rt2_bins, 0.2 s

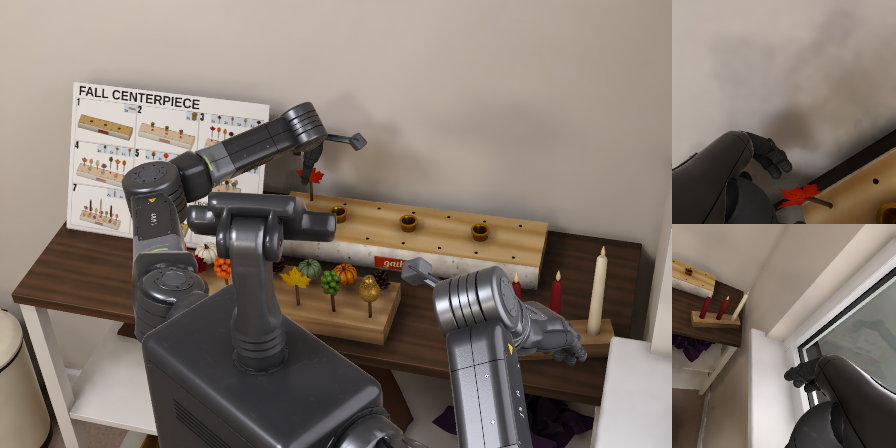R 187 -261 460, 0 0 -100, 100 0 0, 96, tips 15 -12 123, 21 106 124, 4 106 125, -13 107 122, -28 104 102. L 578 562 141, -4 23 -97, -79 -60 -11, 51, tips 15 -14 125, 24 -80 126, 7 -80 125, -10 -40 66, -21 -39 59. Base. Camera -560 -802 1446, 51 58 -63, 72 -69 -6

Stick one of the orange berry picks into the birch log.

0 128 128 128 128 128 128 0 128 128 128 128 128 128 128 128 128 128 128 128 128 128 128 123 128 151 128 128 128 118 128 128 128 128 128 128 128 128 128 128 128 128 128 128 128 128 128 128
